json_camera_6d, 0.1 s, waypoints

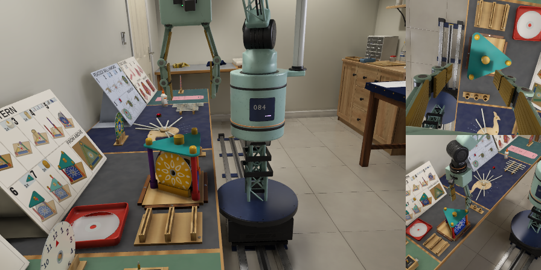R -31 -117 761, 4 94 34, -100 4 1, 100. Camera 429, -4 -94 -34
{"arm": {"position": [-0.031, -0.117, 0.761], "rotation": [0.000, 0.340, -0.940, -0.999, 0.042, 0.015], "gripper": 0.100}}

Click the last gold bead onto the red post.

{"done": true}
